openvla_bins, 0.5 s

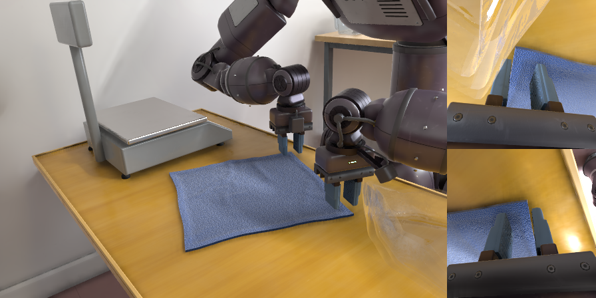R 171 -4 1014, 6 92 39, 98 -13 17, 28. L 227 93 764, 5 92 39, -97 14 -21, 28. Camera 1009, -8 -92 -39

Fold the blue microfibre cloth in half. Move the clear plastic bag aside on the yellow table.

129 138 133 128 126 127 77 129 139 133 128 128 128 75
